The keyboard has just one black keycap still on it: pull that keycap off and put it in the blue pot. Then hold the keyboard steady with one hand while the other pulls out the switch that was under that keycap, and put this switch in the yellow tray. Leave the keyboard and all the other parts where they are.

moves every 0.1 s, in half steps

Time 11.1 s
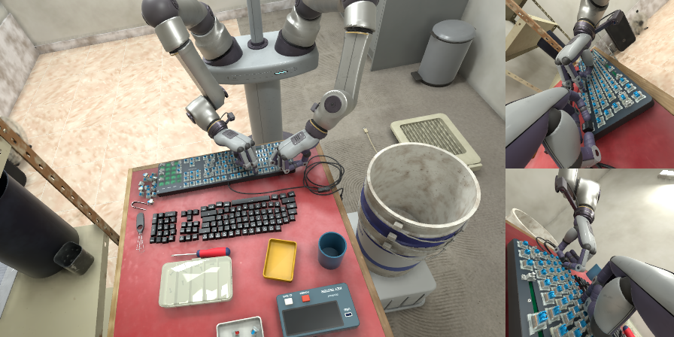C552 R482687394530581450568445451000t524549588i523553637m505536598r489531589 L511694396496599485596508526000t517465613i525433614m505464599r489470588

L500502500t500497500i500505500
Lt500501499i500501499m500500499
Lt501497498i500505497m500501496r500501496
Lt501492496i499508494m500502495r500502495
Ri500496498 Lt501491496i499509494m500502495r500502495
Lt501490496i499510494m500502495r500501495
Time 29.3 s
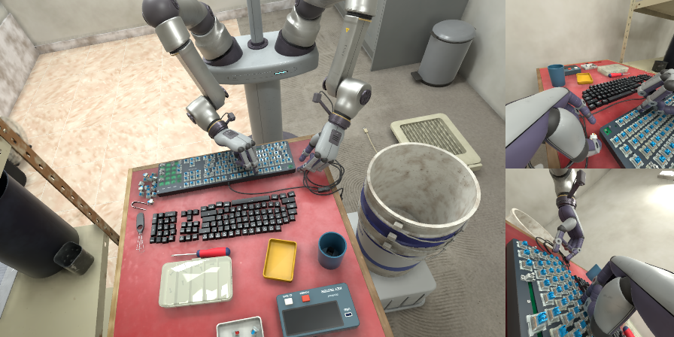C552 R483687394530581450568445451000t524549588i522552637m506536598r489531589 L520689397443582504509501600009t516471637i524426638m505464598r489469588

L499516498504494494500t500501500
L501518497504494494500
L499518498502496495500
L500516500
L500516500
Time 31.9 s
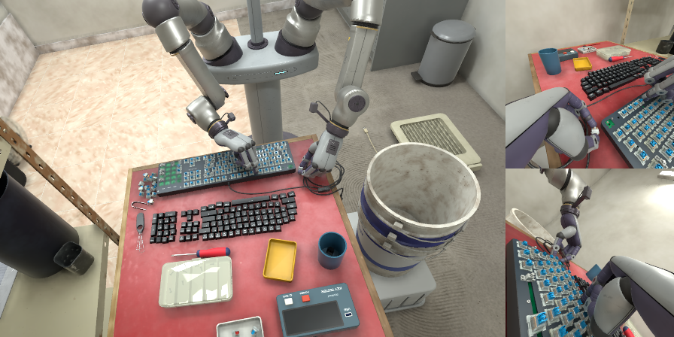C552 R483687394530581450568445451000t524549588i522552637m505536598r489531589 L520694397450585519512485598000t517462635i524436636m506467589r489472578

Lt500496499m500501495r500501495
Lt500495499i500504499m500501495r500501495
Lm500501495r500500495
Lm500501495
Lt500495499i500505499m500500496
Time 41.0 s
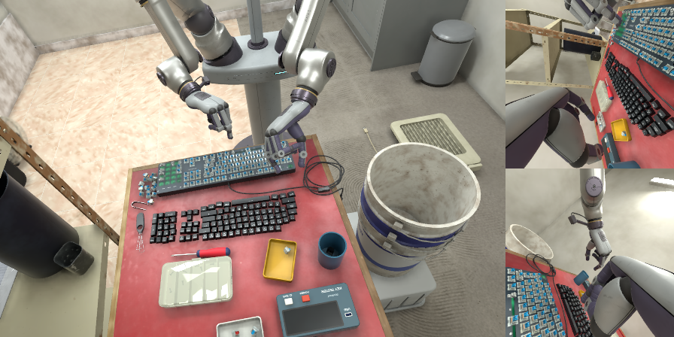C552 R467660406528583451569447450000t524549588i522552637m506536598r489531589 L509652368516571431594510532021t516479637i525419638m505464598r489470588

hold
hold
hold
hold
hold
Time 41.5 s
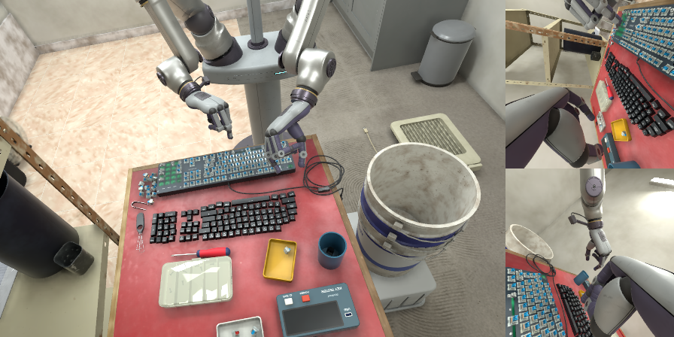C552 R467660406528583451569447450000t524549588i522552637m506536598r489531589 L509652368516571431594510532021t516479637i525419638m505464598r489470588

done
